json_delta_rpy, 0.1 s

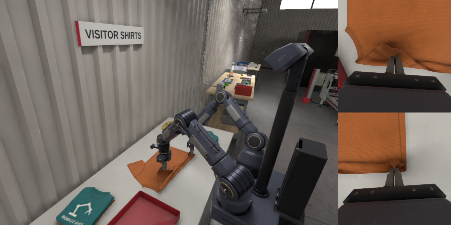R 489 -248 44, -2 -1 -100, 7 -100 1, 3. L 534 54 70, -6 -1 -100, 7 -100 0, 3. Base. Camera -31 853 889, 52 -76 -39, -82 -58 4

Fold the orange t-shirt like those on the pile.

{"right": {"position": {"x": -3.8, "y": -0.6, "z": 2.3}, "grip": 0.01}, "left": {"position": {"x": -9.6, "y": -0.3, "z": 8.9}, "rotation": {"roll": 0.2, "pitch": 1.1, "yaw": 0.0}, "grip": 0.01}}
